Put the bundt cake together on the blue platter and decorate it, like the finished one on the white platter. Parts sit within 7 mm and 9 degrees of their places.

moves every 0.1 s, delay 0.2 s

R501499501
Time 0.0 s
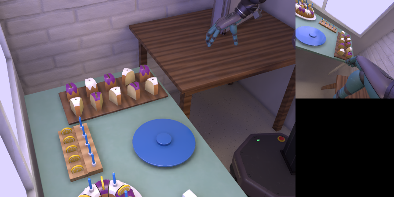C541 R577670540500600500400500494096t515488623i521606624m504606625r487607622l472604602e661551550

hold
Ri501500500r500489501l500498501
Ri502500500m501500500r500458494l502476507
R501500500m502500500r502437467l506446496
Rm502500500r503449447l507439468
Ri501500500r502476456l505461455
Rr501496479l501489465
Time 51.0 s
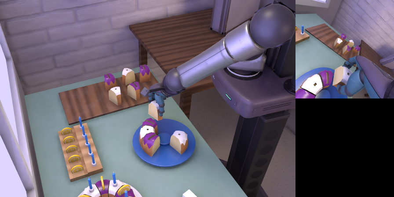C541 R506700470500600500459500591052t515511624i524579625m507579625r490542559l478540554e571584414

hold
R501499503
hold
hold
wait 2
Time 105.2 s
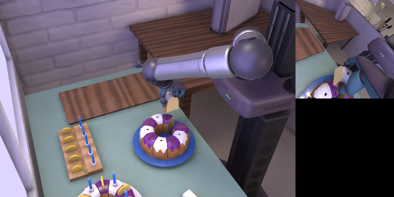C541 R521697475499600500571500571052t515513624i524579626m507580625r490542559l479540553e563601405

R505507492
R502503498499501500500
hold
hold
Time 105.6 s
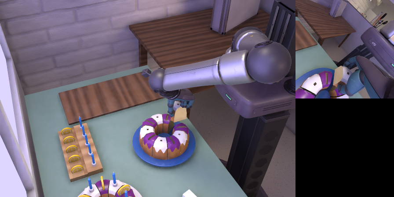C541 R526700466500600501574499567051t514513624i524579626m507580625r490542559l479540553e570602403

hold
hold
Rt502506500m499497500
R500500502
hold
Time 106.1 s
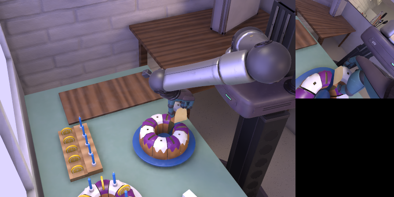C541 R527700466500600500574500567051t515513624i524579626m507580625r490542559l479540553e570602403

R500500502
Rt499505499i499496499
hold
hold
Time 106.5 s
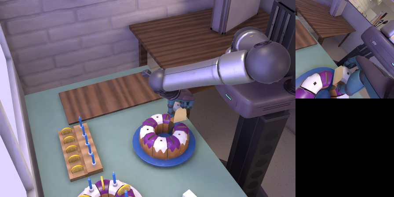C541 R526700466500600500574500567051t516514625i524579626m506579626r490542559l479540553e570602403

R501505502501499501500
R502513501502498501500
R502527501
R501537500
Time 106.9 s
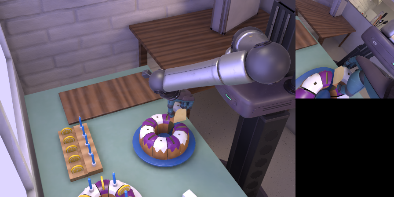C541 R526701466499600501574500567051t515513624i523579625m506579626r490542559l479540553e570602403

R499540500
R499535500
R499527499
R499519500t500505500i500498500m500499500
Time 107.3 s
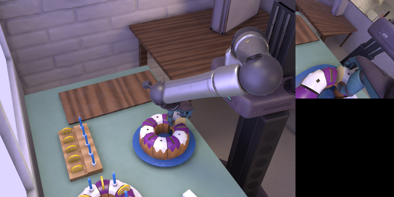C541 R526713466499600502573499568051t515513624i523579625m506579626r490542559l479540553e566609401

R499511500t500502500i500499500
Rt500499500i500501500m500501500
Rt500497500i500503500m500503500
Rt500495500i500505500m500505500
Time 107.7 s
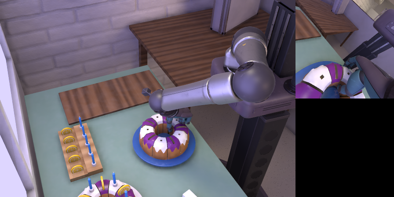C541 R526719465499600502573499568051t515513624i523579625m506579626r490542559l479540553e563615400

Rt500492500i500509500m500509500r500499503l500500502
R501500501t500495500i500506500m500506500r500499505l500500503
Rl500500503
R501500501t501500500r500500504l500500503
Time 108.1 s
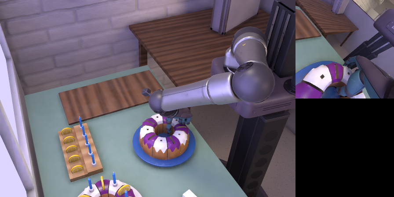C541 R526720465499600502573499568065t514506624i524586625m506587626r490541560l478540554e563615400

R500497501
R500492501r500500502e505498499
R500483501r500500502l500499501
R501472501
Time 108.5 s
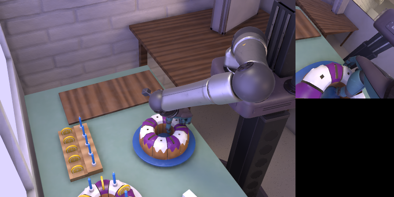C541 R526719465499600502573499568067t515505624i524588625m506588626r490541565l478540558e563615400

R501468501
R501472502l501500501
R501482502l501500501
R501490501
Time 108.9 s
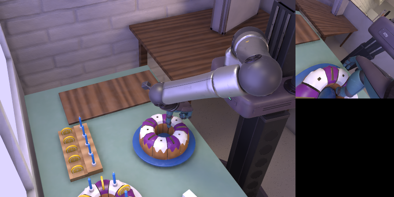C541 R526711465499600502573500568067t515505624i524588625m506588626r490541567l478539559e566610401

hold
Rr500500499
hold
hold
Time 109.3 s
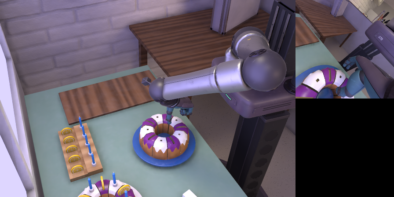C541 R526707465499600502573499568067t515505624i524588625m506588626r490541566l479539560e568607402

Ri500501500m500499499
Rt500496501i498505501m500488496
Rt500490500i495512500m499466479
Rt500485499i494515499m500460462
Rt500487498i494512498m501471459
hold
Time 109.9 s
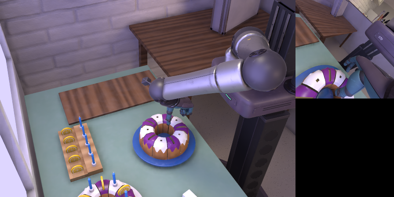C541 R526707465499600502573499568066t515499625i520597626m505563613r490541566l479539560e568607402

hold
Rm500499494
Rt500499500m500500495
hold
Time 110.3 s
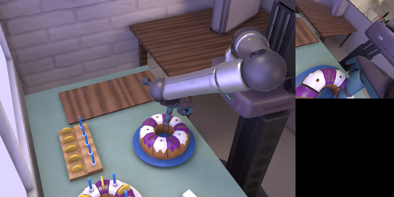C541 R526707465499600502573499568070t515488623i516604624m506543579r490541566l479539560e568607402

hold
hold
R498492501500496500500t500511501i499490501
R493485499500491500500t500512501i499488501
R479480493500485500500t500513501i500487501
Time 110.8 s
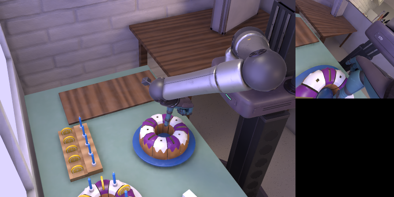C541 R526707465499600502573499568071t515488623i516604624m506544574r490541566l479539560e568607402

R463481487500481500500t500512500i500489500e504497500
R448486481500480500500t500513500i500489500e492504500
R439493478500481500500t500512500i500490500e482510500
R435498477499482500500t500512500i500489500e474514501
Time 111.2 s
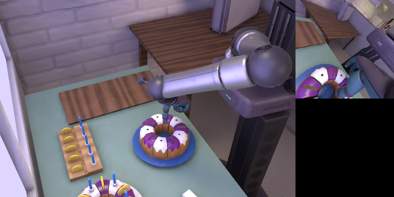C541 R520702463499600502563499578049t515503624i515589626m506544574r490541566l479539560e571604402

R434501477499481500500t500510500i500488500
R434502477499481500500t500509500i500487500
R434503477500480500500t500509500i500493500
R434503477500480501500t500509500i500493500
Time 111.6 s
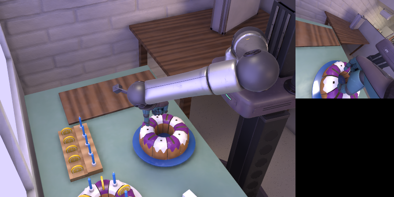C541 R498700455499600501544499590027t515517624i515575626m506544574r490541566l479539560e563608402

R434503477499480501500t500501500i500494499
R434503476499480501500t500503499i501491498m500500497r500500497l500500497e468519509
R435503477499480500500i500497499m499500500r499500500l500499500e466521511
R435503476499480500500t501506499i501496499m500500499r500500499l500500499e465523513
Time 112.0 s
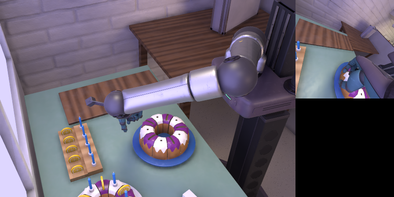C541 R476701446499600501522499598013t515527625i515565626m506543574r490541566l479539560e552613404

R435504477499481500500t500499500i500502500m500500502r500500502l500500501
R435509477500480501500t500503500i500497500m500500499r500500499l500501499
R438515478500480501500t500500501i499504501m500500501r500500501l500500501
R446524481499478501500t500503500i500499500
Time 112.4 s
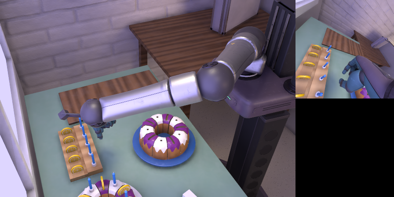C541 R453703438500600500499500600007t515530624i516560624m506543573r490540565l479539559e540621408

R456530485499478500500t499500501i499504501
R472531491499480500500
R485528495499485500500t500499500
R495518498499491501500i500501500
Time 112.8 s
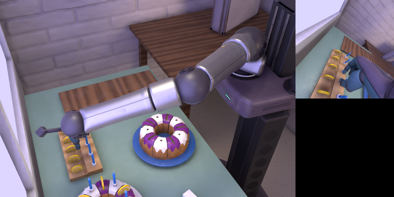C541 R434709430500600501474499597007t515531624i516561625m506543574r490540566l478539559e527631416

R499509500
R500503501500498501500
hold
hold
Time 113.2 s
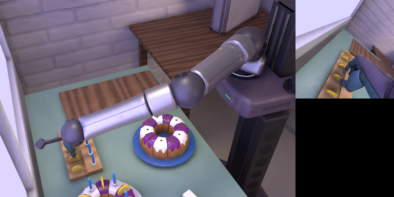C541 R430717429500600500461500592009t515530624i515564626m506543574r490540566l478539559e526635417

hold
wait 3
R502505501499502500500
R503511502499504500500
R503517502
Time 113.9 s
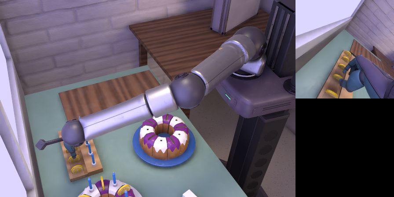C541 R430717429500600500461500592009t515530624i515564625m506543574r490540566l478539559e526635417

R502517501t500505500i500495500
R501513500500501500500
R501507501i501494500
Rt500504500i501494500
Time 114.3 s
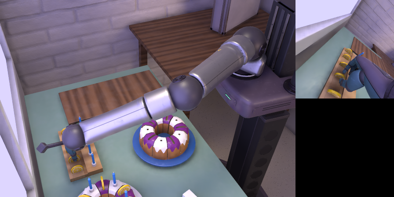C541 R430723429500600500464500593006t515532624i515562626m506543574r490540566l478539559e525638418

Rt500504500i501494500
Rt500504500i501494500
Rt500502500i500497500
Ri500497498m500500499r500500499l500500499
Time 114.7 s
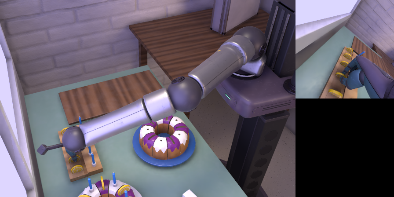C541 R430724429500600500465500594000t515536624i516555626m506543574r490540566l478539559e524640419

Rm500500498r500500498
R501496501t500502499l501500498
R501488501i500498499m500500498
R501473501
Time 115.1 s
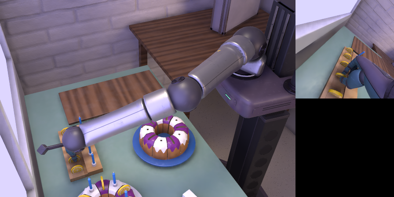C541 R430724429500600500465500593000t515536625i516554625m506544573r490540565l478539559e524640419

R501455501
R507445503500501500500e513468490
R519444506500503500500e522462485
R535455511500505500500e534462479
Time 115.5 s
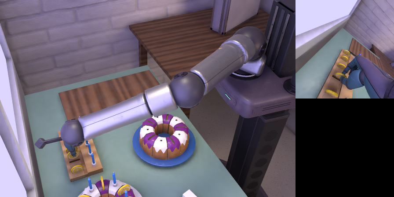C541 R430714429500600500465500593000t515536624i516555625m506544571r490540564l479539558e525635417

R551469515500505500500
R561482518500505499500
R566491519500504499500
R567496520500504499500
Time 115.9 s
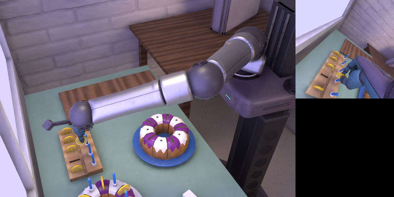C541 R442700432499600500469500595000t515536624i516555625m506544571r490540564l479539558e536621411

R567498520501504500500
R567498520501505500500
R567498519501505500500e550482490
R567498519500505499500e548483493
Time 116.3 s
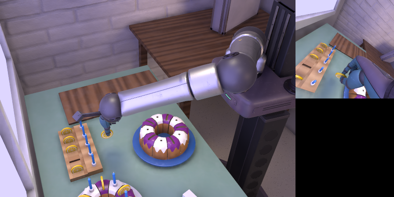C541 R464698438500600500473500596000t515536624i516555625m506544571r490540564l479539558e553611405

R567498520500505499500
R566497520500505499500
R566498520500505500500
R567498519500504500500
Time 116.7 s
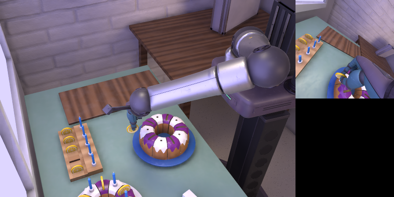C541 R487698445500600500479500598000t515536624i516555625m506544571r490540564l479539558e570604402

R567498519500504500500
R566498519500504499500
R564498519500505499500
R556498517
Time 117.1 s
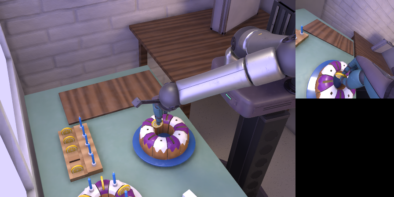C541 R510697451499600499484500599000t515536624i516555625m506544571r490540564l479539558e586598404

R544498514501503500500
R528499509e524498507
Re513501503
R504500502500501499500
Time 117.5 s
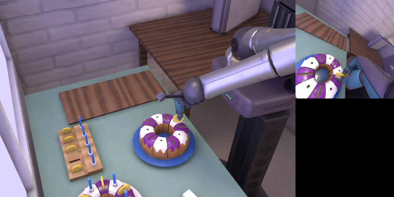C541 R528697456499600500488500599000t515536624i516555625m506544571r490540564l479539558e601593408

hold
hold
hold
hold
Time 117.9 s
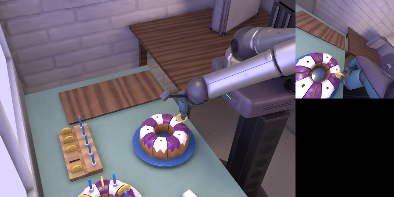C541 R530697457500600500489500599000t515536624i516555625m506544571r490540564l479539558e603592409

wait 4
R501505501498502500500
R501511501497504500500
R501515501496504500500
R501515501497503500500
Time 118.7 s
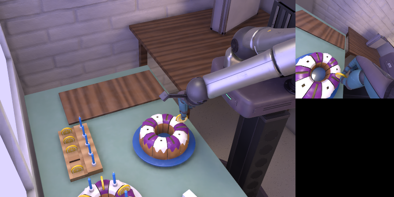C541 R530698457500600499490501600000t515536624i516555625m506544571r490540564l479539558e603592409

R501514501
R501513501499501500500
R500512501
R500511501
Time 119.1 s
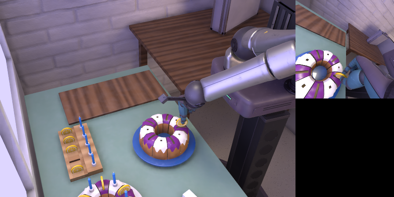C541 R530703457500600496494504600000t515536624i516555625m506544571r490540564l479539558e599594407

R500508501
hold
hold
hold
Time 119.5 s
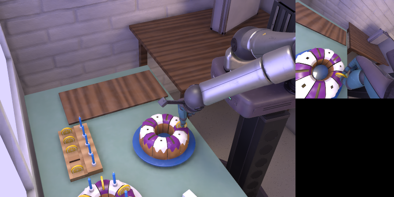C541 R530706457500600496494504600000t515536624i516555625m506544571r490540564l479539558e596596405

Ri500498500r500500499
Rt500501500i500499500r500500499
Rt500499500i500501500r500500501
Rt500497500i500503500r500500501
Rt500495500i499505500
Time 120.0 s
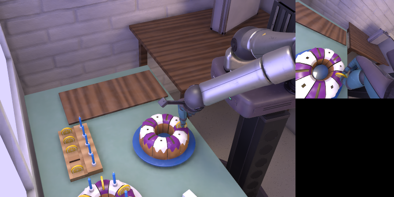C541 R530706457500600496494504600000t515536624i516555626m506543571r490540563l479539557e596596405

Rt500494500i499508500m500500501r500500501l500500501
Rt500496500m500500502l500500502
Rm500500502r500500501
Rm500500502r500500501
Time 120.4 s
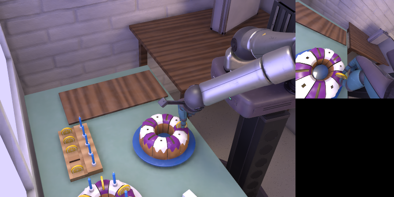C541 R530707457500600496494504600007t515531624i515561625m506544572r490540565l479539558e596596405

hold
R500498501
R500491502
R499482501
R495468499500498500500
